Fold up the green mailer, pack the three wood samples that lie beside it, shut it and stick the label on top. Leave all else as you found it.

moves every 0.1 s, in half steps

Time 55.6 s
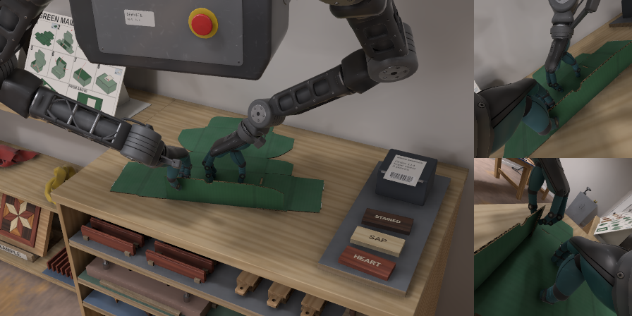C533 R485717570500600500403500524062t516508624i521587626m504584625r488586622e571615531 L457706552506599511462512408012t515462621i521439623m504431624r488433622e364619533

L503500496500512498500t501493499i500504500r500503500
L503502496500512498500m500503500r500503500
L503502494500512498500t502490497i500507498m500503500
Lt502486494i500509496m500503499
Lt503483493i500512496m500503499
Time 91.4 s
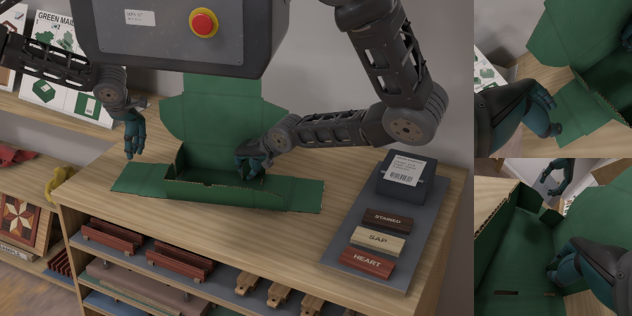C533 R501717570501598520421488560000t517544623i519557626m504553624r489548620e575628493 L424696574492596475478474406034t515476624i521428626m504425625r488428622e347595541

L427530511486496504500t500506500i500495500r500495500
L431534511484496504500t500507500i500494500m500497500r500494500
L444538507486496504500t500505500m500497500r500496500
L458540505488498502500t500505500i500496500m500496500r500496500
L476542503490500501500
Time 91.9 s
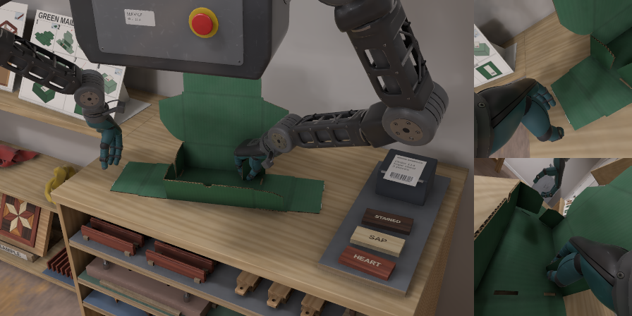C533 R501717570501598520421488560000t517544623i519557626m504553624r489548620e575628493 L408706576491592462482461410049t515485624i521421625m504421625r488421622e345592543

L484538502492500503500
L492524499
hold
hold
hold
hold
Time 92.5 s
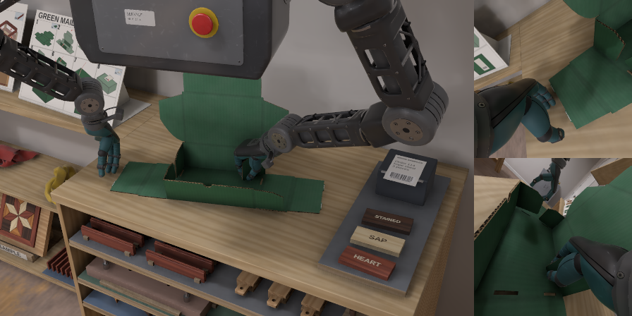C533 R501717570501598520421488560000t517544623i519557626m504553624r489548620e575628493 L407711576490591459483458411052t515487624i521420625m504419625r488419622e347595543

hold
L496498499
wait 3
L498502500
L498508502
L500510502500500498500
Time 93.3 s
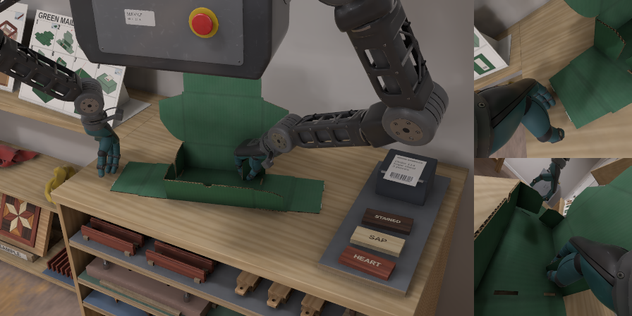C533 R501717570501598520421488560000t517544623i519557626m504553624r489548620e575628493 L406711576490591459483458411052t515487624i521420625m504419625r488419622e347595543

L502510502
L500510502
L498500498
hold
Li500498500
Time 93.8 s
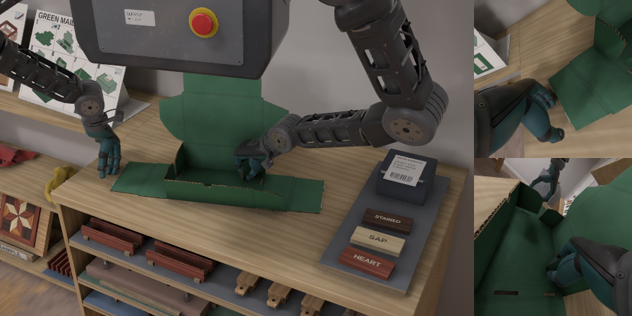C533 R501717570501598520421488560000t517544623i519557626m504553624r489548620e575628493 L407712576491591459482458411052t515487624i521420625m504420625r488419622e348596543

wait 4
L500500500i501498500
L506500501498500498500
L510500503
L508500501i500499501
L506500499
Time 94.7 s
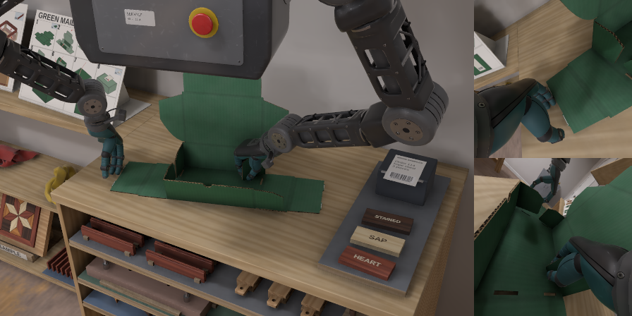C533 R501717570501598520421488560000t517544623i519557626m504553624r489548620e575628493 L409712577492590458482457411052t515487624i521420625m504420625r488419622e348597543

L506500497
L508502497i500498500
L508502497
R507536491 L498500500
L496500499i502497500
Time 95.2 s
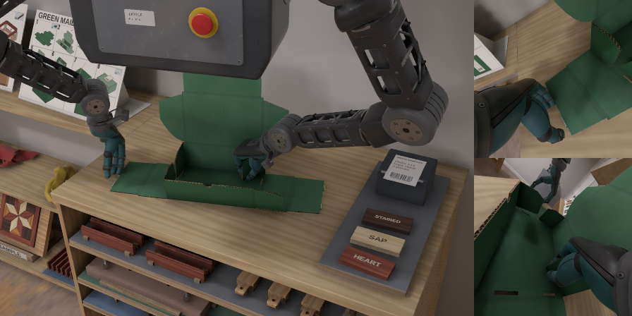C533 R501717570501598520421488560000t517544623i519557626m504553624r489548620e575628492 L410712577491591458482457411052t515487624i520420626m504420625r488419622e349598543

hold
hold
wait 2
L506504497
L512504496
L511504495
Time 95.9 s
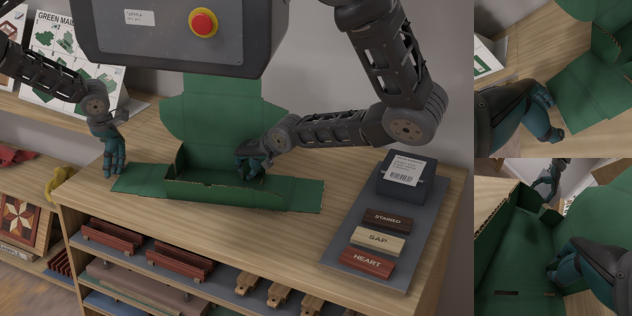C533 R501717570501598520421488560000t517544623i519557626m504553624r489548620e576628492 L410712577491591459483458411052t515487624i520421625m504420625r488419622e349598543

L509502495
L507496495i503497500
L509486495
L512474496i504498500
L516466498499502496500
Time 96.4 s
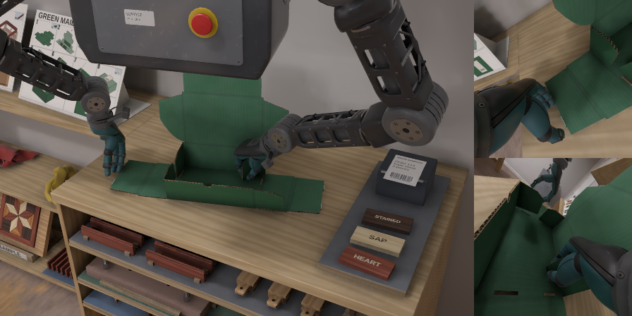C533 R501717570501598520421488560000t517544623i519557626m504553624r489548620e576628492 L410710576491590458483457411053t515487624i520419625m504420625r488419622e348597543

L520464495
L526462495
L531464494i505499501
L535468493
L541472491
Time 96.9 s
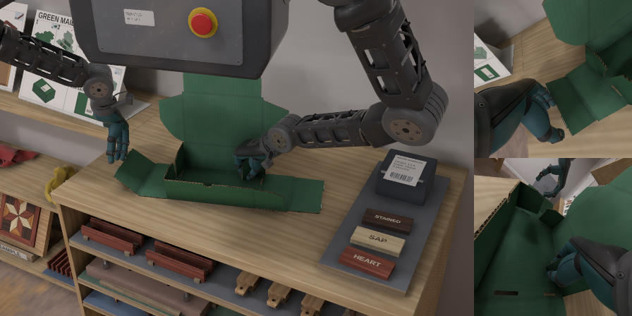C533 R501717570501598520421488560000t517544623i519557626m504553624r489548620e576628492 L415700576491591459483458411051t515487624i520422625m504420625r488419622e346593544

L541478489
L529490488i505494500
Li504492500
Li503491501
R507534491 L505506491i502490501
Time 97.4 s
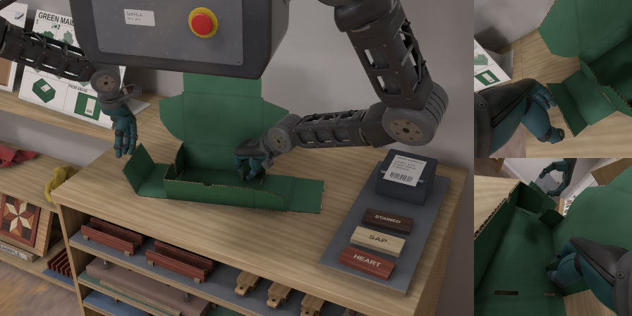C533 R501717570501598520421488560000t517544623i519557626m504553624r489548620e576628492 L420696575492591459482459411050t515487624i523424625m504420625r488419622e347593544

Li502489501
L501506492t500502500i502486501m500498500r500498500
L485506494500500498500i502485501
L467506494504498498500t500504500i502482500m500496500r500495500
L457506497508498497500i502483499
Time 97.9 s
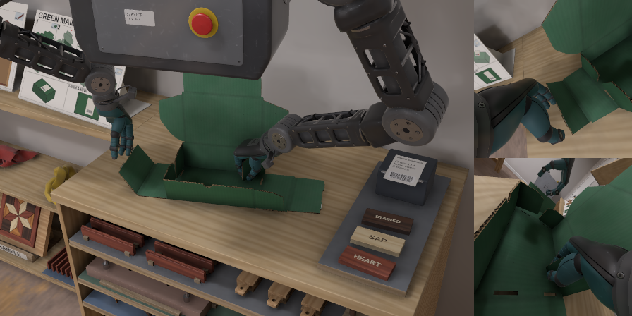C533 R501717570501598520421488560000t517544623i519557626m504553624r489548620e575628492 L416697575493592461483460410060t515489624i523412626m504417625r488417622e345590544

L455508498510498497500t500505500i499494499m500495500r500495500
L455520496509496493500i498504500
L459534491511494489500t500505500i498504500m500495500r500496500
L466542488510494487500i499503500
L476544485511496489500t500505500i499498500m500495500r500495500
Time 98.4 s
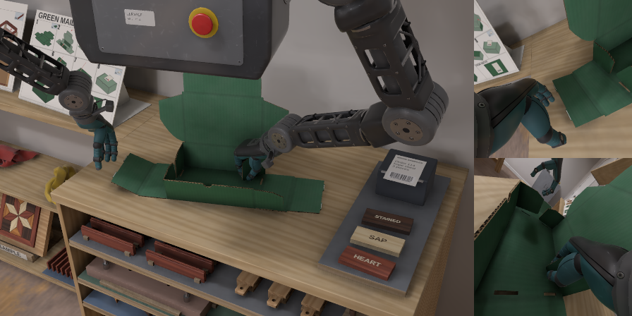C533 R501717570501598520421488560000t517544623i519557626m504553624r489548620e575628492 L406703574502595469483470406071t515496624i522409625m504410625r488410622e342585541

L488542483511494489500m500497500
L495538480511494489500t500505500i500496500m500496500r500495500
L500530484511494491500m500497500
L504522483509494491500t500504500i500496500m500495500r500496500
L512512480509492491500e503516475
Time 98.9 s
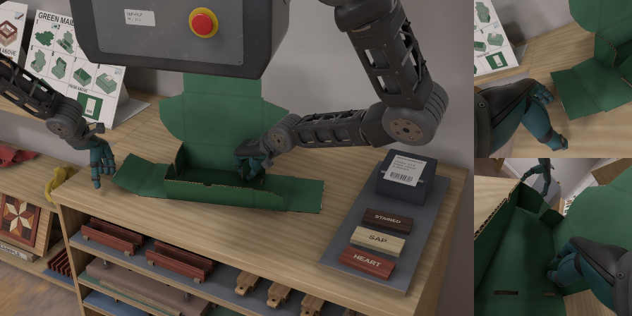C533 R501717570501598520421488560000t517544623i519557626m504553624r489548620e575628493 L406712570513597479486481403083t515502624i521404625m504404625r487404622e343591533

L519502477509492493500t500504500i500496500m500495500r500496500
L527500476509490493500
L533498476509490493500t500504500i500496500m500496500r500495500
L533498474509490493500t500503500i500498500m500497500
L539500471509488493500t500504499i501497500m500496500r500495500
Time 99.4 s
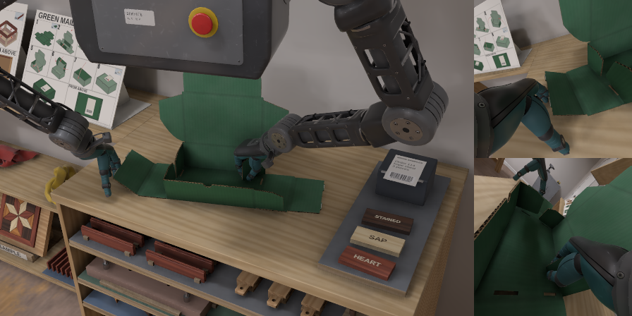C533 R501717570501598520421488560000t517544623i519557626m504553624r489548620e575628492 L414712565522597489494490401096t515508624i520397625m504398625r487397622e344596525

L547502470505480493500i501498499m500497500
L552500469503474494500t501503499i501497499m500497500r500497500
L558498468501476496500
L561492472502482498500e528540468
L557484475504486501500t500501500i501501500e528536470
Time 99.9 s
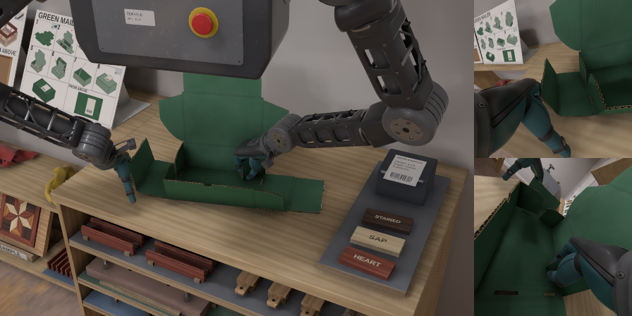C533 R501717570501598520421488560000t517544623i519557626m504553624r489548620e575628493 L428711558528596498513493401096t515512623i521393623m504394625r487393622e350606513

L554480477509490505500e532532464
L555478477513494506500i503504501e535532461
L562478480515498506500i504510504e538534465
L567482489511502507500i507515506
L569488501505504505500i510520508
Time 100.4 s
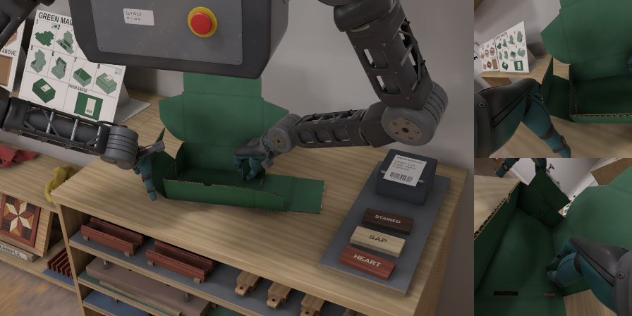C533 R501717570501598520421488560000t517544623i519557626m504553624r489548620e576628492 L439704555521597513523508403096t515513623i512384618m502393625r487393622e359614503

L562496514501510504500i512524509
L545500522496514502500i507518506
L516498516496510502500i503509502
L507498505498506500500i502503501
Li502499500
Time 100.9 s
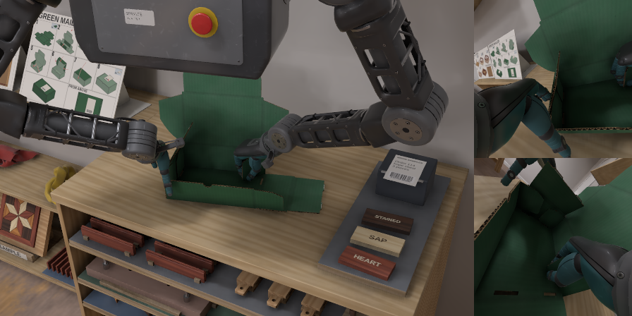C533 R501717570501598520421488560000t517544623i519557626m504553624r489548620e575628492 L448704558519597512518509402096t515512623i522408628m504394625r487393622e364619504

Li502498499
Li502497499
Li503496499
L504490501508506501500i503496499
L506478501520512501500i502496499
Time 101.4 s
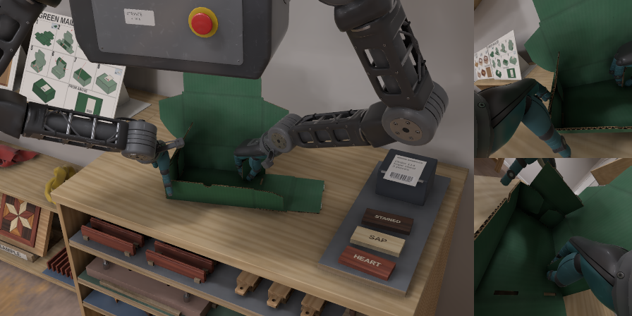C533 R501717570501598520421488560000t517544623i519557626m504553624r489548620e575628493 L448703558519597514517510402096t515512623i521405626m504394625r487393622e364619504

L512474500525518505500
L520478501521524507500
L529484506517530508500i504501501
L535490508511534509500i505502501
R507536489 L534500510503538508500i506504502
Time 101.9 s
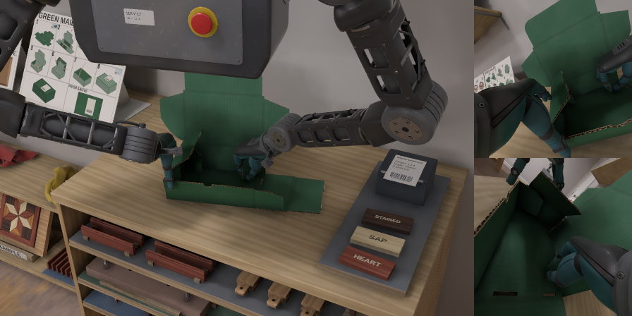C533 R501717571501598520421489560000t517544623i519557626m504553624r488549620e575628493 L453698560517595527495528404096t515513623i518399625m504394625r487393622e363619506

L528508513497538506500i506506502e486498548
L524510513491536509500i505506502
L524510511488534516500
L521512509484532518500t500498501
L517514506484528518500t501497501i501500500m501502501
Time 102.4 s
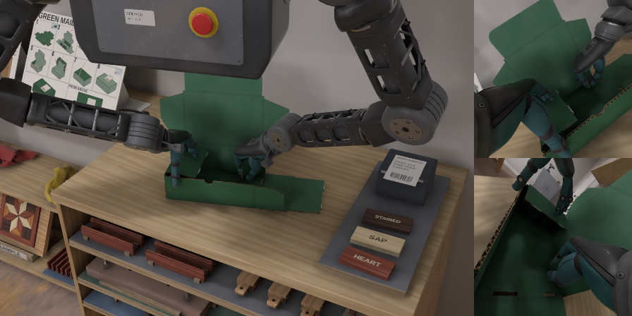C533 R500717571501598520421489560000t517544623i519557626m504553624r488549620e575628493 L460700563512598515463519409096t515514622i524406627m503392625r487393622e362620518

L510516503483524522500i498492498m501502501
L508520499481516527500t501496502i497490497m501502501
L502522500479506527500i497491497m500501500r500502500
L494526501477494525500t500497501r500503500
L486522504478484521500m500499500
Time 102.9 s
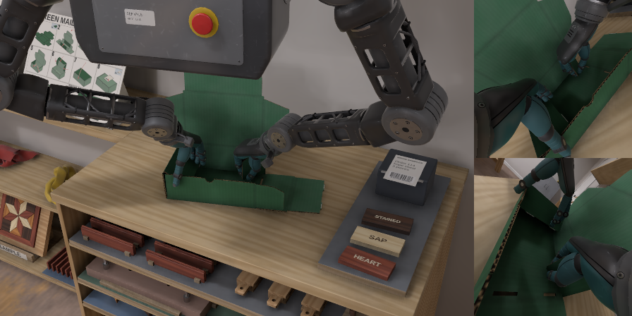C533 R500717571501598520421489560000t517544623i519557626m504553624r488549620e575628493 L461704563491600498453495412096t516512623i521395624m504394626r488391621e368624526

L480514505482478516500m500499500r500504501
L474506505483476512500
L473500508485478508500r498505502
L477492509478488505500t498497501
L481488510470498506500t498496501i500501501m500501500r497507502e495492537
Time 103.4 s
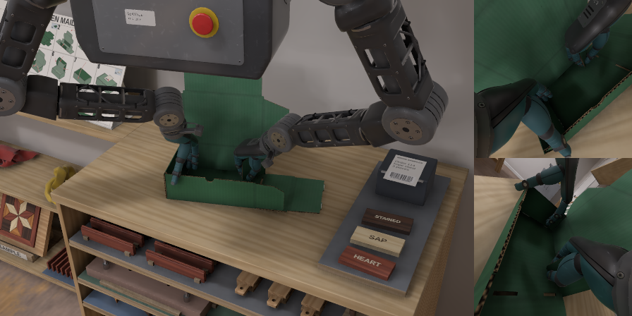C533 R501717571501598520421489560000t517544623i519557626m504553624r488549620e575628493 L458705564485597480468476408096t516511624i521394624m505393626r492391620e372626527

L481486512469504506500t499499500r494508502
L483488512469508506500t500499500i500504501m499504499r494509502
L483492510474508505500t500496501i500504501m499501500r495506501
L483496510480506505500t500497501m499503500
L485500508487504506500t500495501i500497499m499501500r496506501
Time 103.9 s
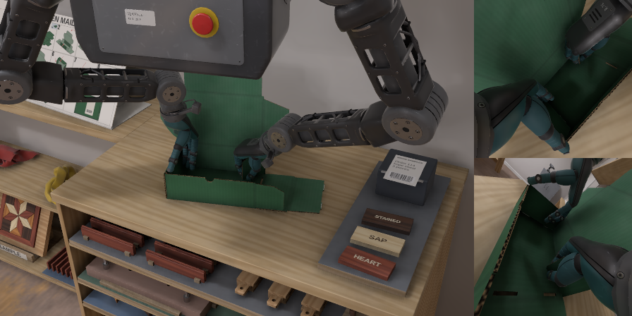C533 R500717571501598520421489560000t517544623i519557626m504553624r488549620e575628493 L457701565479588458461453421092t515506625i521403627m505396625r492393620e372625537

L487502510491504505500t500490502i500499500m499504501r496508501
L487502508493506505500t501479502i500506501m499506501
L487504508497506504500t501472501i499512502m500509501r496506501
L487506510501504506500t501471498i499514502m500509500r496506501
L489506509501504506500t501474495i499515501m500510500r496506501
